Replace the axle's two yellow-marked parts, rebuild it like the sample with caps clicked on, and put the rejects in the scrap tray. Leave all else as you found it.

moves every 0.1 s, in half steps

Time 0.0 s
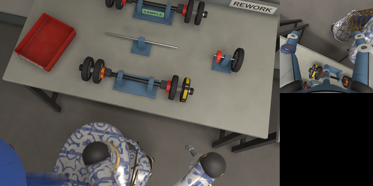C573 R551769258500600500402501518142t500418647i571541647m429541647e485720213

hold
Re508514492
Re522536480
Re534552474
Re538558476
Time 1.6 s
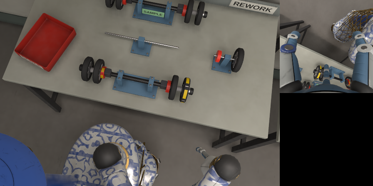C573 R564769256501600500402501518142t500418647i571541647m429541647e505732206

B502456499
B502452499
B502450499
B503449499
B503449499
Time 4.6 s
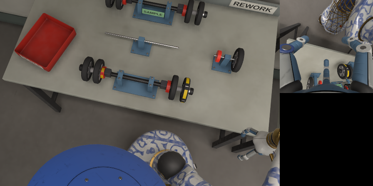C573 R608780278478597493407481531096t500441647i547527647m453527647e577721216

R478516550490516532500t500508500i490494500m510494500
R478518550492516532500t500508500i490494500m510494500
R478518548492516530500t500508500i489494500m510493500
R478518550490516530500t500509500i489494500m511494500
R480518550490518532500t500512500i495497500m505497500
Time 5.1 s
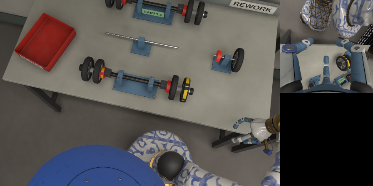C573 R600785293447584490424458550062t500454647i530518647m469518647e591726230

R480518550490518532500t500512500i496497500m505497500
R478518548490516530500t500512500
R478520550492516530500t500511497i484491494m516491494
R478520548492518532500t500502500i499500500m501500500
R478518548490518532500t500501500m498501500
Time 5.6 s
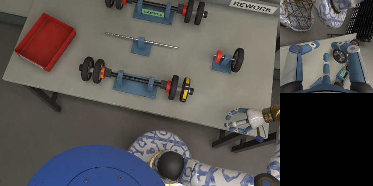C573 R594790306423564494448444565034t500471646i519511644m481511644e601736241

R478518550490518530500i507504502
R478520548492518530500
R478520548492518530500
R476520548490516530500e518538528
R476520548490518532500e514528532
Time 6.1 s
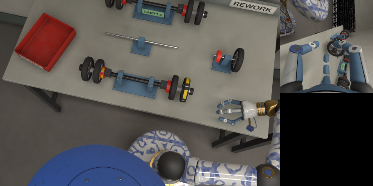C573 R587794320408539502477440577045t500469647i526515647m474515646e608748249

R478518548490518532500e512530528
R478518548490518530500
R476520548492518530500e512540520
R474520548492518530500e508528526
R470520552492516528500e508530530
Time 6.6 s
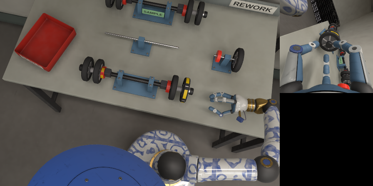C573 R580799334402511515507445583045t500469647i526515647m474515646e611757257

R464520554492514522500e506530524
R464514544494508514500e502514524
R468508528498504506500e498492524
R482504514e498488514
Re500496506
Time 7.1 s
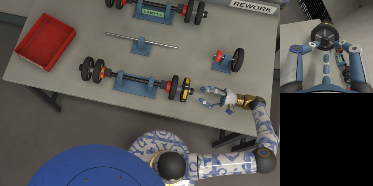C573 R572802344402500522519450585045t500469647i526515647m474515646e612760264

R500500500
hold
R496500500
R484504502
R468508506
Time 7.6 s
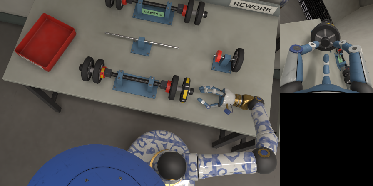C573 R570803344402500522519450585045t500469647i526515647m474515646e612760264

R460508508
R458502510t500503500i498499500m502499500
R462500508t500505500i496498500m504498500
R472500506t500505500e498492504
R484500504t500505500i496498500m504498500
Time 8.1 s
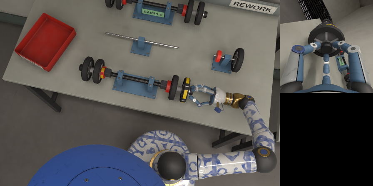C573 R560803346402500522519450585038t500474647i524514647m477514646e611759265

Rt500505500i496497500m504498500
R498498500t500505500i496497500m504498500
Rt500501500i496497500m504498500
Ri501500500m504498500
Rt500510496i489494495m510494495
Rt500528485i469482478m530482479
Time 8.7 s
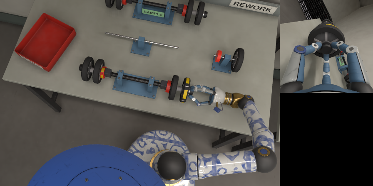C573 R560803346402500522519450585029t500478647i520512646m482511646e611759265

Rt500535478i461477467m537478468
Rt500533479i462478469
Rt500534478i461477467m538478467
R504500500t500538472i457474457m543475458
R514500498t500541468i454473451m545474451
R528500494
R538500492
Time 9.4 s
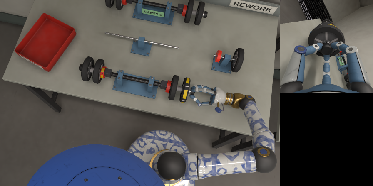C573 R562803346402500522519450585025t500481645i518512645m483511645e611759264

R534500494t500538472i456473454m543474455
R530500496498500492500t500534478i459474463m540475463
R528502502496500484500t500530482i463477470m536478470
R520504510494500476500
R514506516492500468500i463477470e486446520
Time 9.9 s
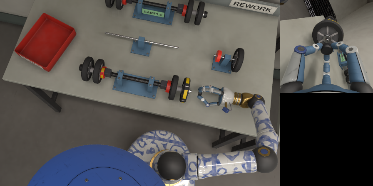C573 R570804345403509522515450586026t500480645i518512645m482511645e611756265

R508506518492500464500e482440522
R506508520492500464500e478440520
R506506520492500464500
R506504520492500462500
R504504520492500462500
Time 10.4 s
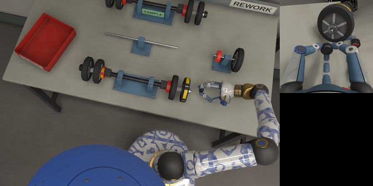C573 R572807351411541520498454589026t500480645i519512646m482511645e605740271

R504506520492502464500
R504506522490502464500
R506504522490500462500
R506504520492500462500
R504506520492500464500e468462522
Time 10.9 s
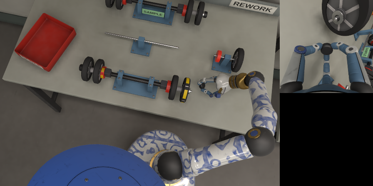C573 R574809357433573515484466593026t500480645i519512646m482511645e596726278

R504506520492500464500
R506506522492500462500
R506504520492500462500e464470526
R504504520492500464500e470478526
R506506520492500464500e472482528
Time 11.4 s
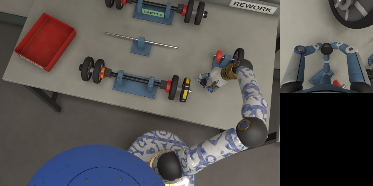C573 R577812362462592509474480595026t500480645i519512646m482511645e587718285

R506506520490500462500e468482532
R506508520490500462500e468486534
R504510518492500464500t500534478i460475464m540476464e472492534
R504514516494500470500t500537474i457473457m542474457e480498530
R504520512496500476500t500534478i460475464m539476464e490506526
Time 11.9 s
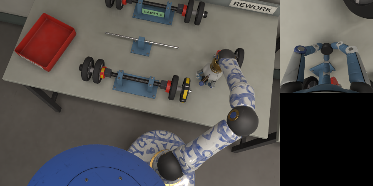C573 R579815367493600502470496595026t500480645i519511645m483511645e580716293

R502526506496500486500t500530482i463477470m536478470e506516516
R500528502498500494500e518522508
R500528500e516518506
R500522500e508510506
R500512498e504506504
